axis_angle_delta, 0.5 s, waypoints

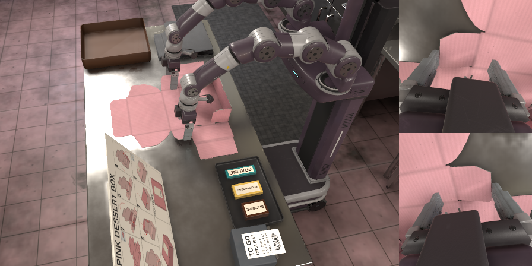R 621 -146 40, 11 5 -99, 1 -100 -5, 94. L 622 143 41, 11 -6 -99, -1 -100 6, 94. Base. Camera 791 1061 1086, -16 -63 -76, -97 23 1

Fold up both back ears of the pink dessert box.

right position: 0.0 1.7 2.6; rotation: 0.98 0.20 -0.01 0.8
left position: 0.0 -1.7 2.5; rotation: -0.99 0.12 0.02 0.8
base: 0.0 0.0 0.0
